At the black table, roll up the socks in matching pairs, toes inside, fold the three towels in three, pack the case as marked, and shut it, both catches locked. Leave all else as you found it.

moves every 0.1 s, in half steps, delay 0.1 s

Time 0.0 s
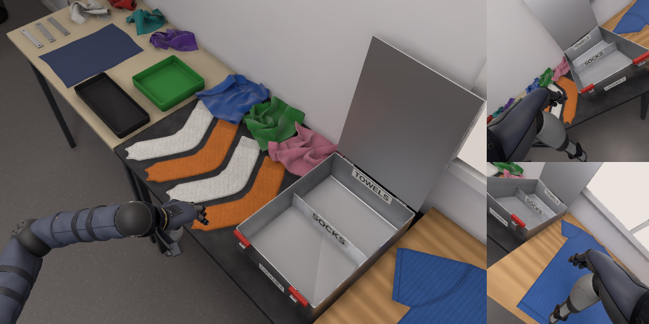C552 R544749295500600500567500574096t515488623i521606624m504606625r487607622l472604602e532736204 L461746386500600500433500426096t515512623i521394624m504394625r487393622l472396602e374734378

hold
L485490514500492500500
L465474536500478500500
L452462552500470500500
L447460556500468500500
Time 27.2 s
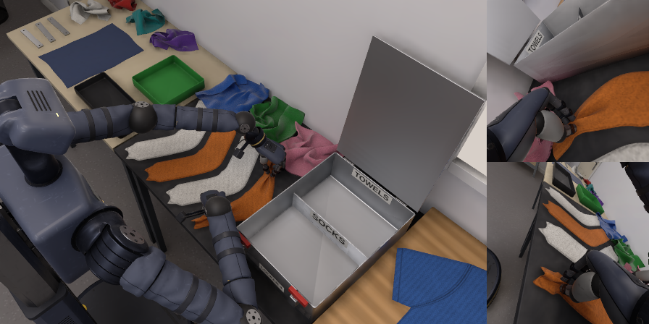C552 R468810438500600501475499597000t514536625i521551626m504551626r487547622l472549610e495765338 L519810480500600501406500534002t514468625i521450625m504451626r488453622l472451610e420746485

Rt503527489i499486494m501495496 Lt504465486i498516493m501506496
Rt504534484i498481492m501492495 Lt505463483i497518491m501508495
hold
hold
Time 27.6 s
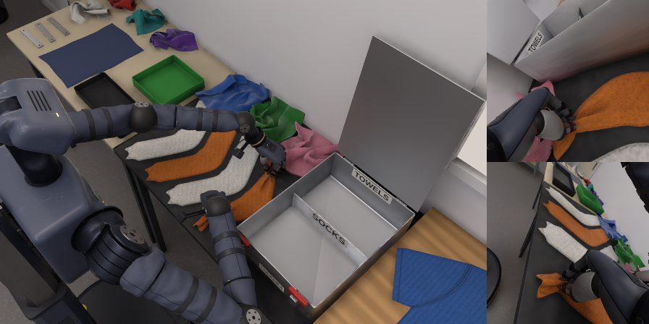C552 R468810438500600501475499597000t515539624i523550626m504551625r487547622l472549609e495765338 L519810480500600501406500534000t514464625i522450626m504449625r488453622l472451610e420746485

hold
Rt505532485
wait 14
R495492497 L492496497
R487480494 L486482495
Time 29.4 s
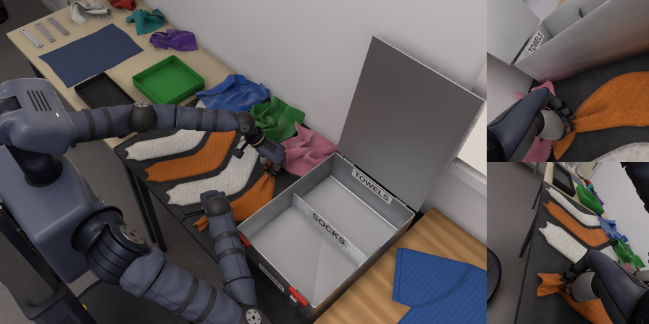C552 R468810438500600500475500597000t514539624i522550626m504551625r487547622l472549609e495765338 L519810480500600500406500534000t515464625i522449626m504449625r488453622l472451610e420746485

R485470494 L482472495
R482464495 L482464495
R482454502 L483454500t504466484
R486448510 L486446510
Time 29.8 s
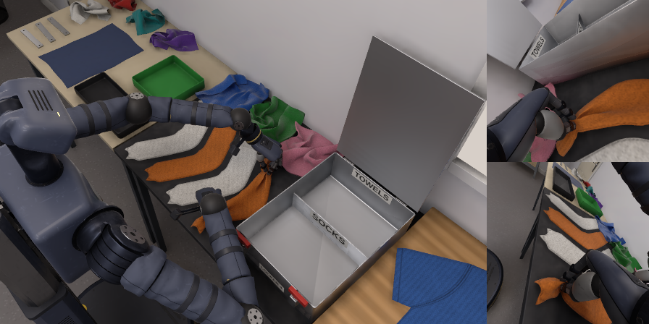C552 R465803437500600500475500597000t514539624i522550626m504551625r487547622l472549609e496763338 L515803479500600501406500534000t515463625i522449626m504449625r488453622l472451610e416744493

R487442515 L489442516e487468530
R487442515 L487442515e488464528
R485442514 L485442514
R486444517 L486444517
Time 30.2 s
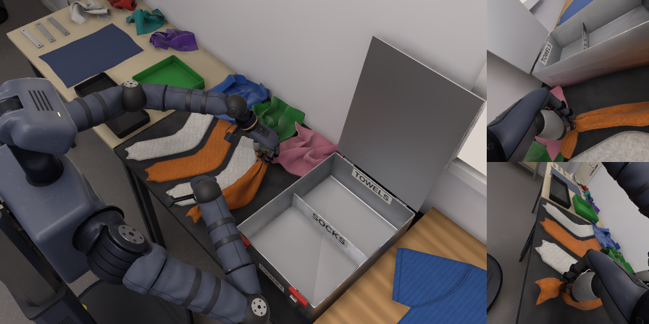C552 R462791440500600500475500597000t514539624i522550626m504551625r487547622l472549609e499762344 L513791482500600501406500534000t515462625i522449626m504449625r488453622l472451610e412738499

R479458527 L481460528
R473476539 L474474541
R470486547 L470486547
R469484549 L470486547
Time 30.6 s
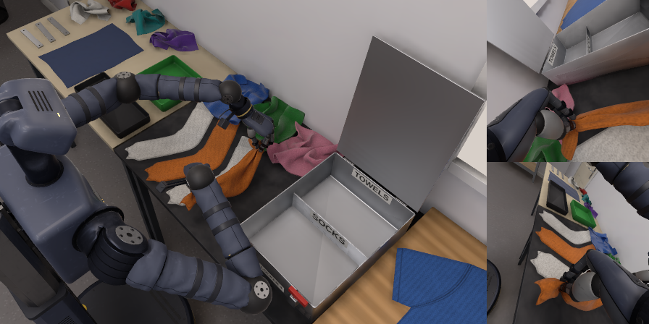C552 R457783446500600500475500597000t514539624i522550626m504551625r487547622l472549609e500762356 L508783488500600500406500534000t515462625i522449626m504449625r488453622l472451610e408734505

R470484547 L468484546
R469486544 L469486544e470492525
R469494544500500500500 L469494544e468492524
R469504544 L470504547
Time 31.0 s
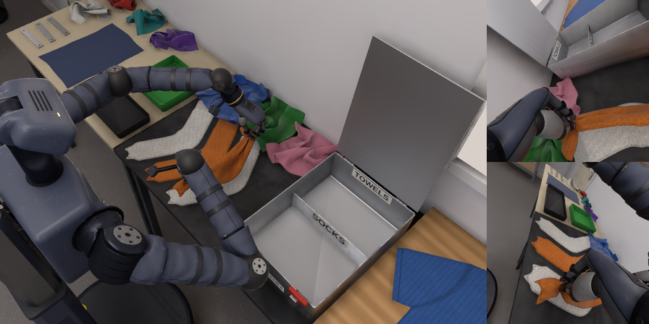C552 R451780456500600500475500597000t514539624i522550626m504551625r487547622l472549609e499764371 L501780498500600500406500534000t515462625i522449626m504449625r488453622l472451610e401733510

R470508547 L470508547
R468508546 L469508544
R469508544 L468506543
R470506540 L469508542
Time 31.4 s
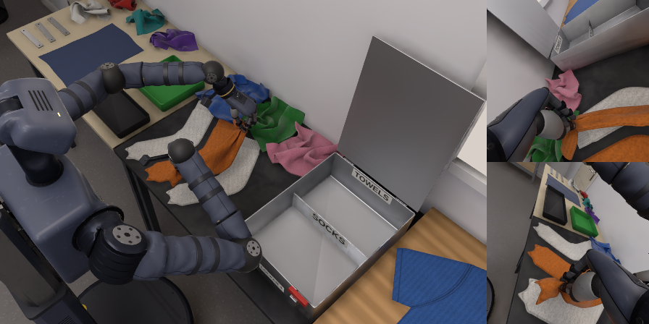C552 R444782466500600500474500597000t514539624i522550626m504551625r487547622l472549609e495765383 L495782508500600500406500534000t515462625i522449626m504449625r488453622l472451610e395734515

R480504525 L482506526
L496504512
hold
hold
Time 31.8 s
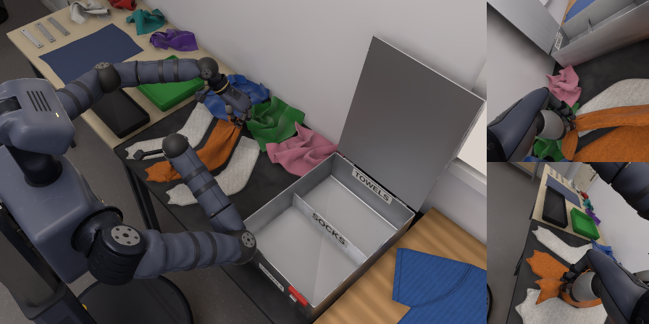C552 R441782470500600500475500597000t514539624i522550626m504551625r487547622l472549609e492766389 L491782512500600500406500534000t515462625i522449626m504449625r488453622l472451610e391735516

hold
hold
L503502502
L505502503
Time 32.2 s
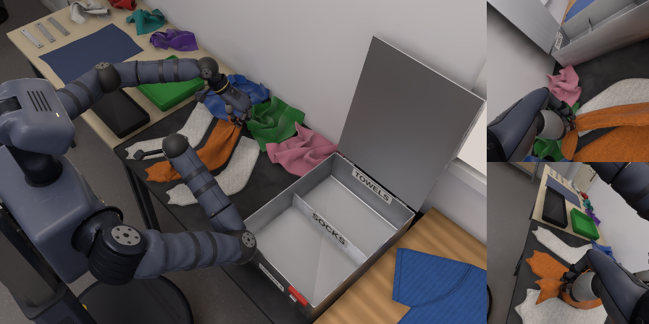C552 R440782470500600500475500597000t514539624i522550626m504551625r487547622l472549609e492766389 L491782512500600500406500534000t515462625i522449626m504449625r488453622l472451610e391735516

hold
hold
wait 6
R502502501 L502504501
R497514508 L495516507
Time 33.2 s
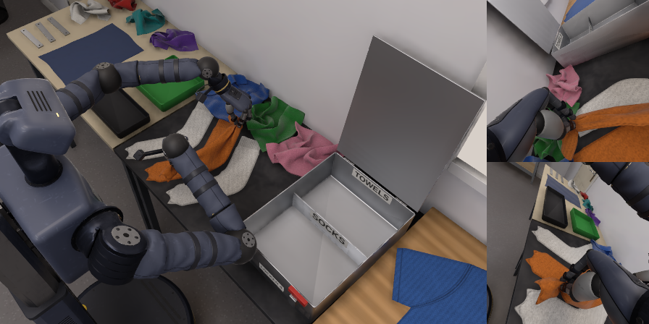C552 R440782470500600500475500597000t514539624i522550626m504551625r487547622l472549609e492766389 L491782512500600500406500534000t515462625i522449626m504449625r488453622l472451610e391735516

R490530515 L490530515
R485538519 L486538520
R485538521 L487538522
R485534521 L487534522
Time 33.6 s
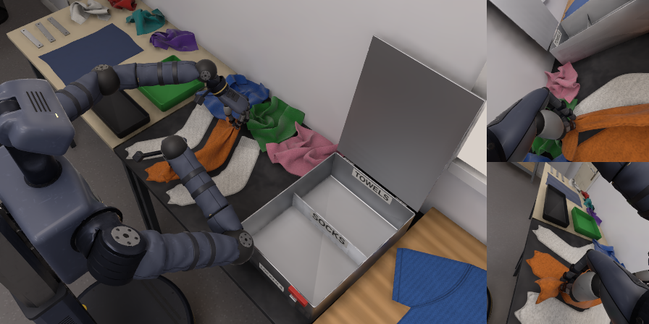C552 R438787473500600500475500597000t514539624i522550626m504551625r487547622l472549609e490768390 L489787514500600501406500534000t515462625i522449626m504449625r488453622l472451610e389738517

R485530521 L487532522
R482530522 L486532524
R481530523 L486532524e485508504
R481530523 L486532524e485506504
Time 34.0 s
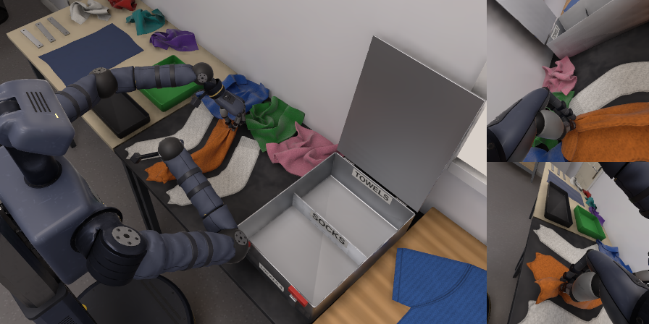C552 R435793476501600500475500597000t514539624i522550626m504551625r487547622l472549609e487771393 L485793518500600501406500534000t515462625i522449626m504449625r488453622l472451610e386741517

R483530525 L486530524
R486532524 L488532524
R485532521 L491532520
R487532518 L492532519
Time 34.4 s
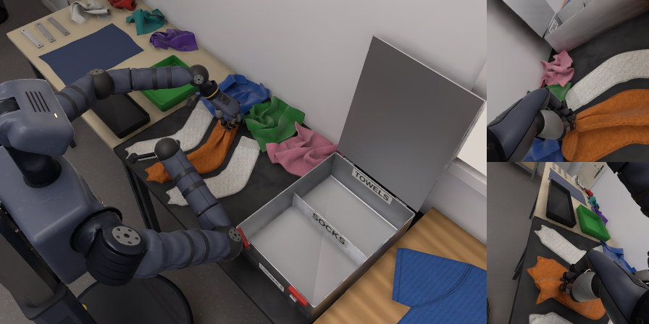C552 R431799481501600500475500597000t514539624i522550626m504551625r487547622l472549609e483773395 L481799523500600501406500534000t515462625i522449626m504449625r488453622l472451610e384743518

R487530518 L490532518
R489532516 L490532518
R488530514 L490530518
R492520509 L495520511
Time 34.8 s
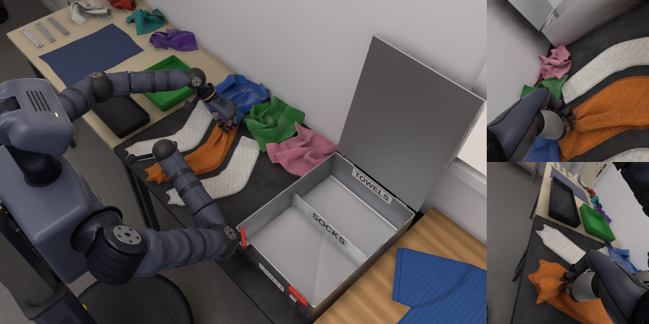C552 R428805485501600500474500597000t514539624i522550626m504551625r487547622l472549609e480776397 L478805526500600500406500534000t515462625i522449626m504449625r488453622l472451610e382746517

hold
hold
hold
hold
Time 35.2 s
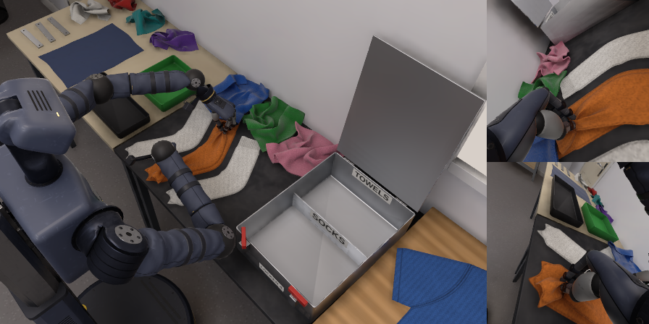C552 R427808486500600500474500597000t514539624i522550626m504551625r487547622l472549609e478777398 L478808528500600500406500534000t515462625i522449626m504449625r488453622l472451610e381747517

hold
hold
L502500497
hold
hold
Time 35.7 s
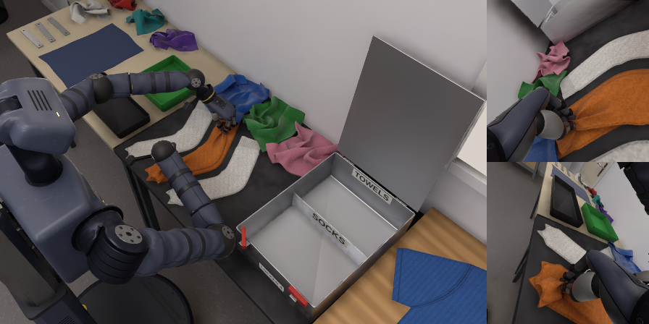C552 R427808486500600500474500597000t514539624i522550626m504551625r487547622l472549609e478777398 L478808528500600500406500534000t515462625i522449626m504449625r488453622l472451610e381747517

hold
R504508498 L501508498
R502514497 L500514497
R502512497 L500512497
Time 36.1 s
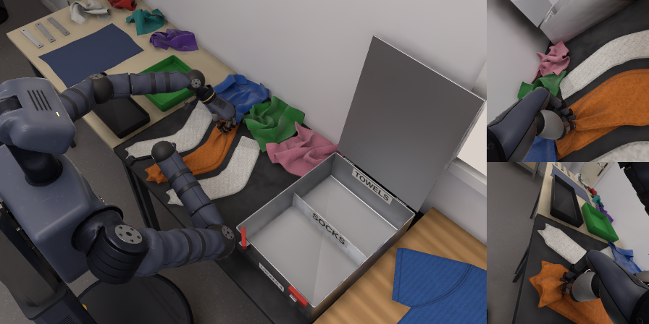C552 R427808486500600500474500597000t514539624i522550626m504551625r487547622l472549609e478777398 L478809527500600500406500534000t515462625i522449626m504449625r488453622l472451610e381747517

hold
R503504500
hold
Rl500501500 Li497519491
Rt503519492i499495498m500500498r499508501l498506501 Lt503480491i498508496m500499498r499492501l498493501
Rt501494499i500515502m500514500r498524503l497519502 Lt501505499i499487501m500486501r499478502l498481502
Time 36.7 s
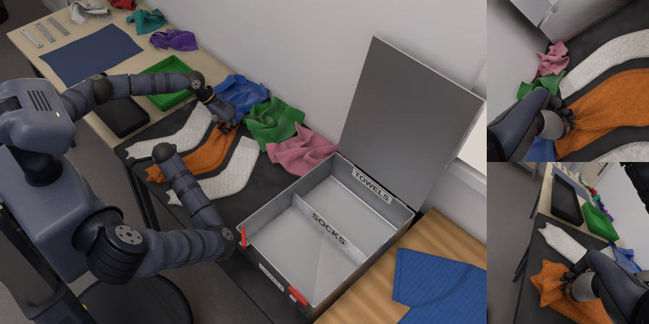C552 R427809486500600500474500597000t514539624i522550626m504551625r487547622l472549609e478777397 L478809527500600500406500534000t515462625i522449626m504449625r488453622l472451610e381748517

Rt501476500i500525501m500526501r500530501l500531500 Lt500524500i500474500m500474501r499468501l499473500
Rt501471501i499527499m500522500r501519499 Lt501529501i499476500m500478501r501479499l502476498
Rt500473499i499523497m500518499r502507498 Lt500526499i499479498m500483499r501492498
Rt500483498i499516496m500514498r501506499l502505499 Lt500517498i500484497m500486498r501495498l502493499
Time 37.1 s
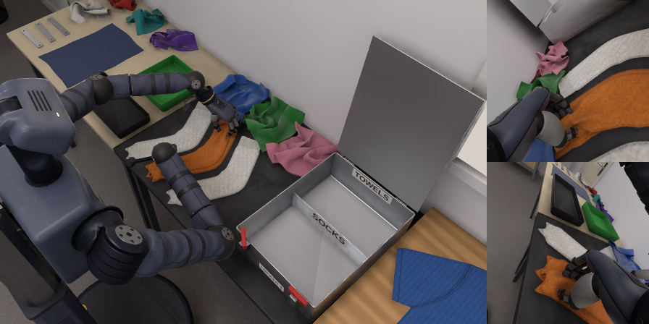C552 R427809485500600500474500597036t515521625i521572627m504573625r487575623l471578610e478777397 L478809527500600500406500534036t515479625i521428626m504427626r487424623l471424610e381748517

Rt500489498i499507498m500512499r500505499 Lt500511498i500489498m500489499
Rt500496500i500499501m500504500r500501499l501499499 Li501500500m500498500r500497500
Rt500513501i500491502m500494501r500497500l500496500 Lt500501500i500506501m500504501
Rt501527499i500486500m500489500 Lt500498501i500506502m500506501
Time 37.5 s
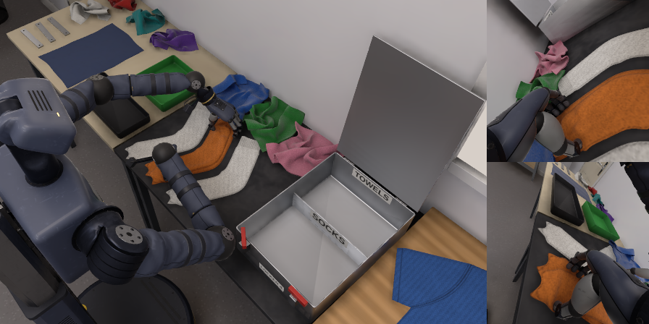C552 R427810485500600500475500597067t515504623i520585624m504587624r487580621l473582609e478777397 L478810527500600500406500534067t515496623i521414624m504414624r488419621l473417609e381748517

Rt502535494i500483498m500488499 Lt500496501i500503501
Rt501523495m500490499r500496500l500496500 Lt500495501
Rt500507499i500493500m500492500r500492500l500492500 Lt500494501
Rt499496503m500494501r500490500l500490500 Lt500494501
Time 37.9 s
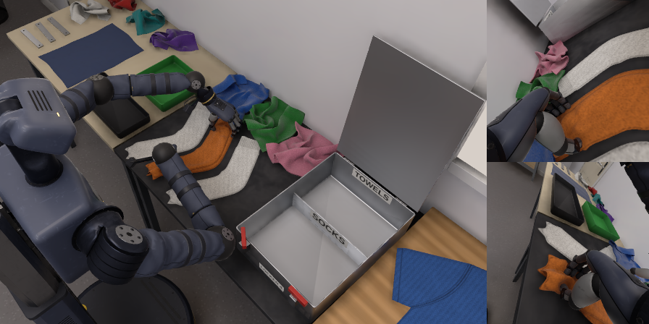C552 R427810485500600500475500597017t517538619i520567623m504573624r488576622l472578610e478777397 L478810527500600500406500534058t515493624i521420625m504420625r488419622l473417609e381748517

Rt499493503i500499501r500492500l500492500 Lt500494500
Rt499494502m500497501r500493500l500494500 Lt500495500
Rt500495502l500496500
Rt500496501i501500501m500498500r500497500l500497500
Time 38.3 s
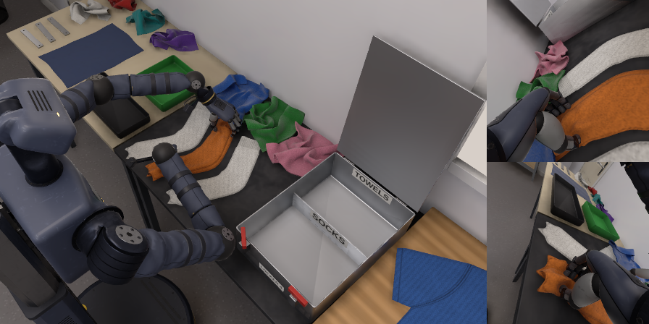C552 R427809485500600500475500597019t515532622i520565624m504567625r488565622l472567610e478777397 L478809527500600500406500534052t515487624i521420625m504420625r488419622l473417609e381748517

Rr500498500l500498500
Rr500498500l500498500
Rt500499500m500499500
Rt500498501
hold
Rr500499500
Rl500499500
Rm500499500r500499500
Lt501499500
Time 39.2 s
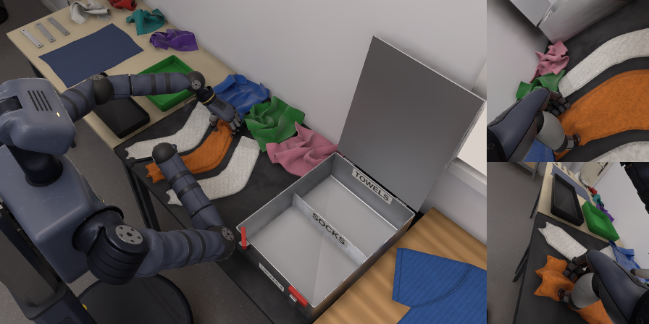C552 R427809485500600500475500597023t515527624i521565625m504564625r488560622l472562610e478777397 L478809527500600500406500534051t515486624i521420625m504420625r488419622l473417609e381748517

hold
Rr500499500
R500492500e504488501 L500492500e499488502
R500478500l500499500e504472501 L500478500t500500501e499474502
R503460500t500501500e504458501 L502460501e500460500
R503448500e502454501 L503450500t500501500e499454502
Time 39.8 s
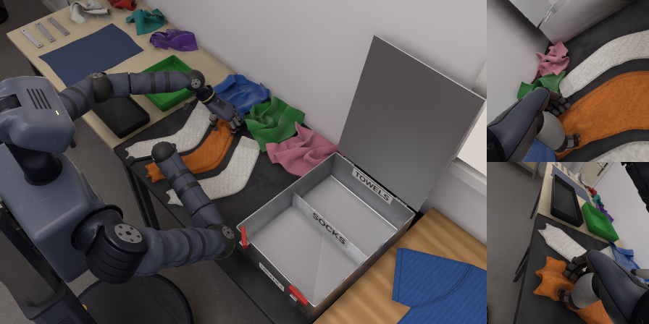C552 R427807485500600500475500597023t515527624i521565625m504564625r488559622l472561610e478775397 L477807527500600500406500534051t515486625i521420625m504420625r488419622l473417609e381745517

R500446500t500498500i500504500m500505500r500511500l500510500e500454503 L501448498e499454502
R500452500t500489500i500512500m500513500r500517500l500514500e500456503 L498452499e499456502
R500458500t500486500i500515500m500514500r500515500l501518500e500458500 L497458500e500458500
R500458500m500511500r500510500l501513499e500458500 L500458500e500458500
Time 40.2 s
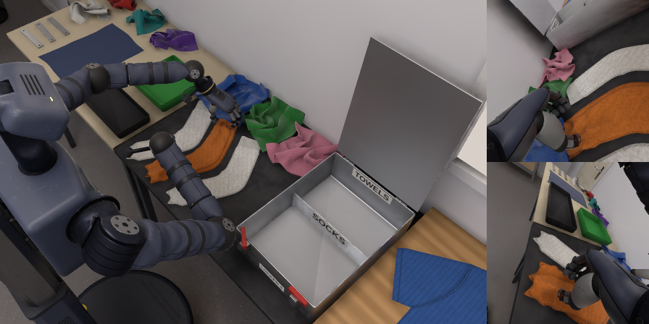C552 R427796485500600500475500597031t515524624i521570625m504570625r488569622l472569610e479765398 L478797527500600500406500534052t515487625i521420625m504420625r488419622l473417609e381736518

R500460500r500507499e500458500 L500460500e501458498
R500466500e500460497 L500466500e501460498
R500478500r500502500e498470496 L500478500e502472497
Le502488497
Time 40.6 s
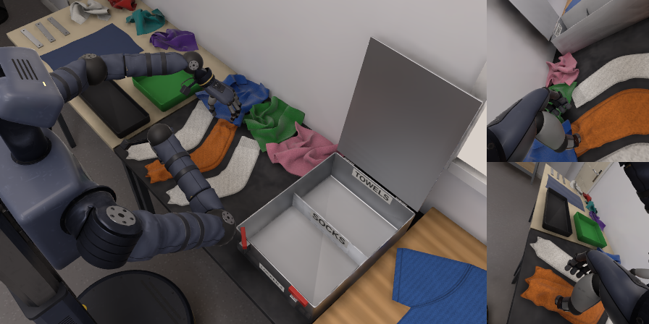C552 R427788486500600500475500597052t515513624i521580625m504580625r488580621l473582609e479756397 L478788527500600500406500534052t515487625i521420625m504420625r488419622l473417609e381727517

hold
hold
hold
hold
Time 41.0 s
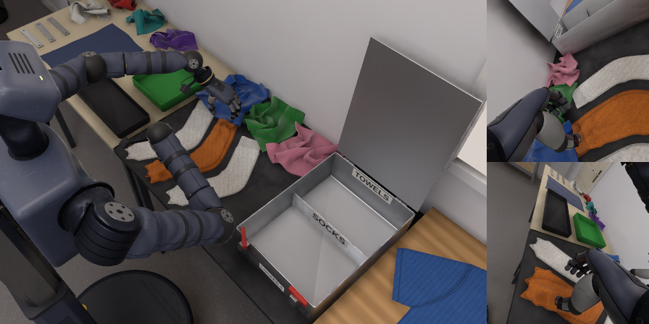C552 R427787486500600500474500597053t515513624i521581625m504581625r488581622l473582609e478754397 L478787527500600500406500534052t515487625i521420625m504420625r488419622l473417609e381725517

R525500474500498500500 L476490500500494500500t500495500i500505500m500505500r500505500l500505500
R551500451500496500500 L453482501500488500500
R564500440500496500500 L442478503500484500500t500495500i500505500m500505500r500505500l500504500
R561500440500496500500 L444480500498484499500t500496500i500505500m500504500r500505500l500504500
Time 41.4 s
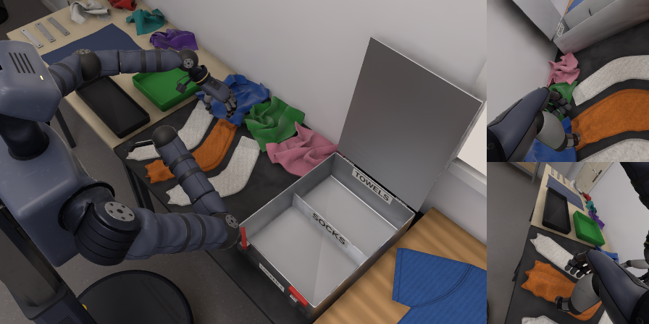C552 R433787481500600500473500596053t515513624i521581625m504581625r488581622l473582609e483754391 L473786528500600500405500530045t515483625i521423625m504424625r488423622l473421609e375724520

R564502440500494500500 L441490486498482499500t500498500i500501500m500501500
R563502441 L438500467500482500500t500490498i500505499m500503499r500502500
R564500442499496502500 L438504457499482502500t500497499i500502500m500501500l500501500e429482511
R563500441499494502500 L438504457499482502500t500492499i500505500m500503500e432486506
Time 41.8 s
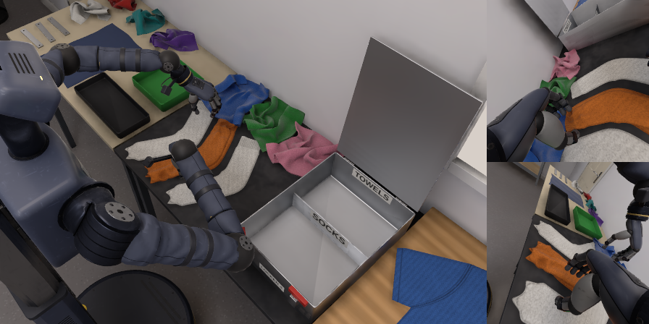C552 R446788468500600500470500595053t515513624i521581625m504581625r488581622l473582609e491751375 L460783524501600500402500518036t515478624i521428625m504427625r488428622l473425609e359722523

R563500441500494500500 L436504458500480500500t499503501i500499501m500500501e436492502
R563500441500496500500 L438506457500480500500i500498500
R563502441498496499500 L438504457499482502500
R563502441498496499500 L438504457499482502500t500502500
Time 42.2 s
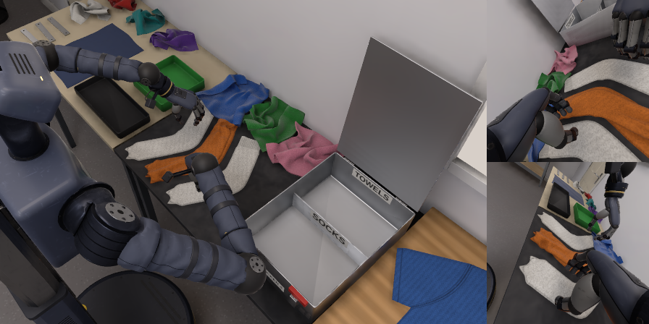C552 R460788456500600501466499594053t515513624i521581625m504581625r488581622l473582609e497745359 L447784515501600501400501503032t515476624i521429625m504428625r488428622l472425609e345720524

R564500442500496500500 L438504459500482500500
R559500446500496500500 L440508456498482499500
R537500465 L449518450498482499500
R514500488 L461530444501482496500
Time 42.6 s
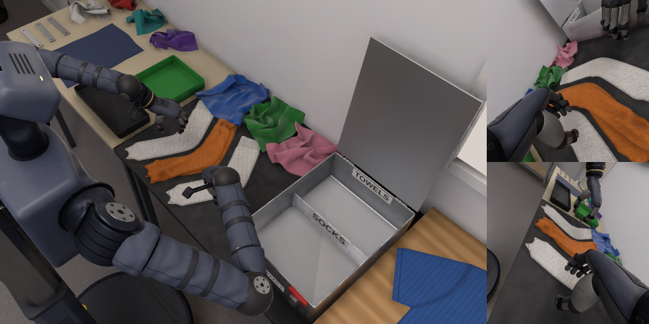C552 R473788444500600501464500593053t515513624i521581625m504581625r488581622l473582609e500737344 L434785506501600501400501490035t515478624i521428625m504428626r488428622l472425609e333720521

L467536443502482494500
L468536441502482494500
L469536439502482494500
L467536438502482494500e489540480
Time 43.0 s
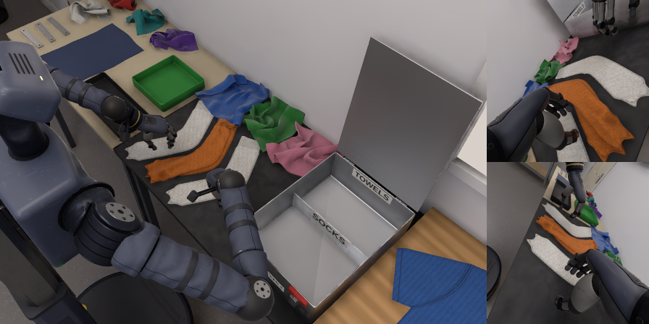C552 R475788442500600500463500593053t515513624i521581625m504581625r488581622l473582609e500736342 L426792494505600502403505477035t515478624i521428625m504428626r488428622l472425609e327727517

L467534438502482494500
L471532443502484494500
L482520466501490496500
L494508488
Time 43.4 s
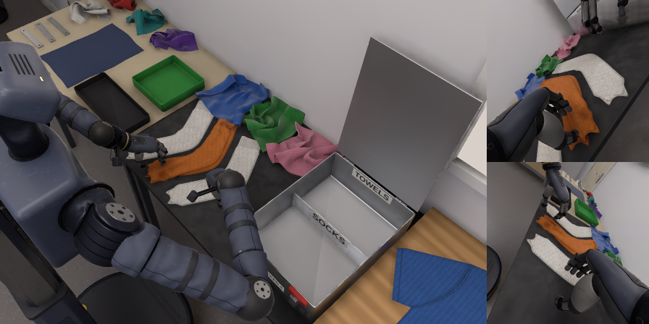C552 R475788442500600500463500593053t515513624i521581625m504581625r488581622l473582609e500736343 L420799481509600504407510464035t515478624i521428625m504428626r488428622l472425609e325736512

hold
L500500500
L500502500
L497512498
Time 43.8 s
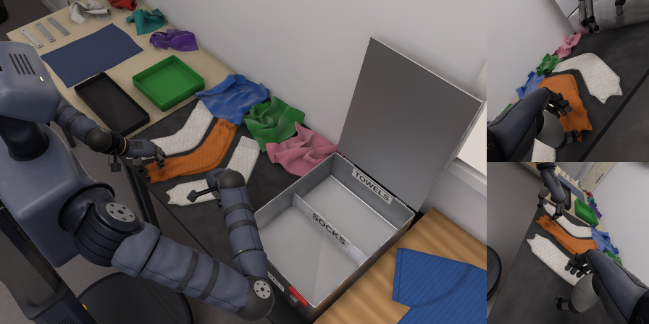C552 R475788442500600500463500593053t515513624i521581625m504581625r488581622l473582609e500736343 L419800479510599504408510463035t515478624i521428625m504428626r488428622l472425609e325737511

L495522497
L493528495
L493528495
L497524498
